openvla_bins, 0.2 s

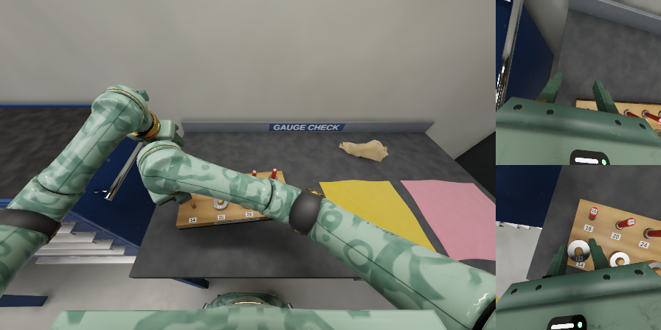R -187 80 475, -22 36 91, 82 -43 37, 39. L -251 -72 537, 1 18 98, 100 0 -1, 58. Base. Head 0 50. Camera 1346, 0 -64 -77

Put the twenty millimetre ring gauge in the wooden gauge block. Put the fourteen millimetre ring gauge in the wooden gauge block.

128 128 128 128 128 128 67 128 128 128 128 128 128 134 128 128 128 128 128
